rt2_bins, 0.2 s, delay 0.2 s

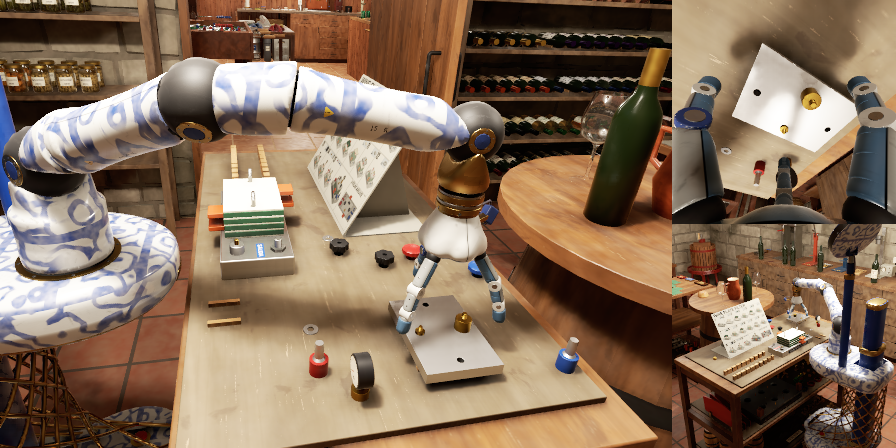R 621 -260 79, -1 1 -100, 0 -100 -1, 142, tips 0 -82 147, 71 41 146, -71 41 146. Base. Camera 332 -765 479, 22 87 -45, 97 -22 4

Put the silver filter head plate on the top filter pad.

0 128 128 118 128 128 128 0 128 128 128 128 128 128 128 128 128 128 128 128
